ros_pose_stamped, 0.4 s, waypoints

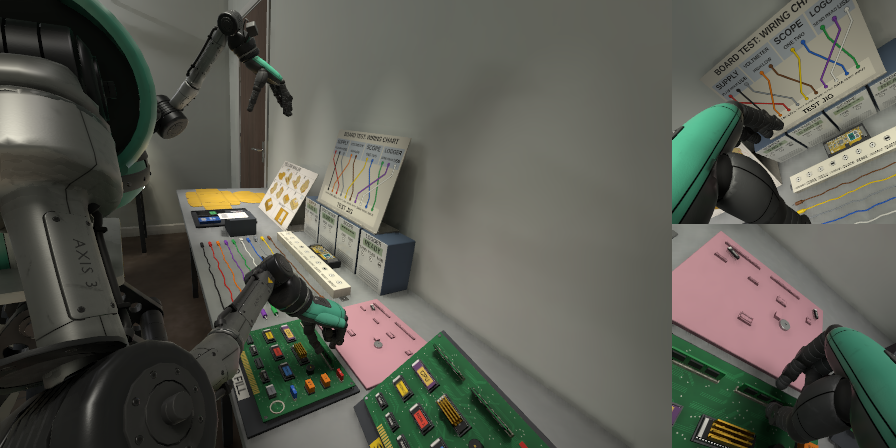R 388 -192 42, 9 -4 -100, 98 -19 10, 7, tips 15 32 125, 15 62 125, 7 45 64, -10 41 58, -22 41 52. L 450 264 498, 0 0 -100, -100 0 0, 96, tips 15 12 123, 21 -106 124, 4 -106 125, -13 -107 122, -28 -104 102. Base. Camera 79 -610 478, 56 77 -31, 82 -57 9
right_pose: {position: {x: 0.3881, y: -0.1917, z: 0.0423}, orientation: {x: 0.770, y: 0.636, z: 0.024, w: 0.044}}
right_gripper: {position: 0.0068}
right_thumb: {thumb_x: 0.0146, thumb_y: 0.0319, thumb_z: 0.1245}
right_index: {index_x: 0.0154, index_y: 0.0620, index_z: 0.1252}
right_middle: {middle_x: 0.0067, middle_y: 0.0453, middle_z: 0.0644}
right_ring: {ring_x: -0.0100, ring_y: 0.0410, ring_z: 0.0582}
right_little: {little_x: -0.0222, little_y: 0.0407, little_z: 0.0523}
left_pose: {position: {x: 0.4502, y: 0.2640, z: 0.4984}, orientation: {x: 0.707, y: -0.707, z: -0.001, w: 0.002}}
left_gripper: {position: 0.0960}
left_thumb: {thumb_x: 0.0150, thumb_y: 0.0120, thumb_z: 0.1231}
left_index: {index_x: 0.0211, index_y: -0.1057, index_z: 0.1242}
left_middle: {middle_x: 0.0040, middle_y: -0.1062, middle_z: 0.1253}
left_ring: {ring_x: -0.0125, ring_y: -0.1069, ring_z: 0.1215}
left_little: {little_x: -0.0281, little_y: -0.1044, little_z: 0.1022}
base: {forward: 0.0000, left: 0.0000, turn_left: 0.000}

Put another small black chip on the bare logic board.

right_pose: {position: {x: 0.4295, y: -0.2084, z: 0.0674}, orientation: {x: 0.868, y: 0.495, z: 0.012, w: 0.038}}
right_gripper: {position: 0.0102}
right_thumb: {thumb_x: 0.0146, thumb_y: 0.0294, thumb_z: 0.1245}
right_index: {index_x: 0.0150, index_y: 0.0647, index_z: 0.1255}
right_middle: {middle_x: 0.0062, middle_y: 0.0437, middle_z: 0.0712}
right_ring: {ring_x: -0.0101, ring_y: 0.0404, ring_z: 0.0641}
right_little: {little_x: -0.0217, little_y: 0.0399, little_z: 0.0573}
left_pose: {position: {x: 0.4503, y: 0.2638, z: 0.4980}, orientation: {x: 0.707, y: -0.707, z: 0.000, w: 0.000}}
base: {forward: 0.0000, left: -0.0001, turn_left: 0.000}
